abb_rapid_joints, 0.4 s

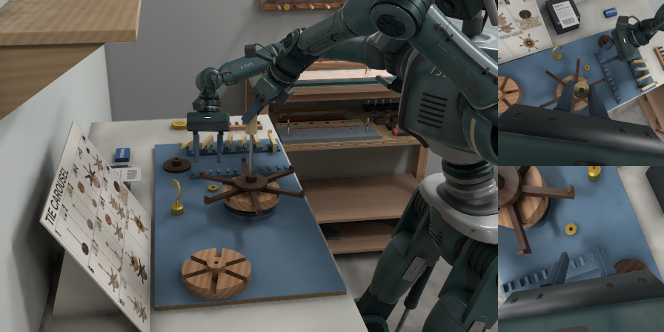R joints 76 62 -88 76 -67 66 -70, 521 -344 72, 11 45 -88, 97 -25 0, 48. L joints 133 -8 -120 92 -74 37 57, 449 -167 257, 43 -36 -83, -65 -76 0, 27. Torso joints 444. Base. Camera 759 1068 756, -22 -87 -44, -97 24 1
T_ROB_R: MoveAbsJ [75.7,61.8,-88.0,76.0,-67.3,66.3,-69.6], vmax, fine, tool0;
T_ROB_R: g_MoveTo 47.9;
T_ROB_L: MoveAbsJ [132.9,-8.3,-120.0,92.2,-74.0,37.2,57.1], vmax, fine, tool0;
T_ROB_L: g_MoveTo 26.8;
Set_torso [444.5];
Set_base [0.0,0.0,0.0];

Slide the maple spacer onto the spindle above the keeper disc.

T_ROB_L: MoveAbsJ [133.9,-9.3,-122.0,94.2,-77.3,33.8,61.7], vmax, fine, tool0;
T_ROB_L: g_MoveTo 0.0;
Set_base [0.1,0.0,0.0];
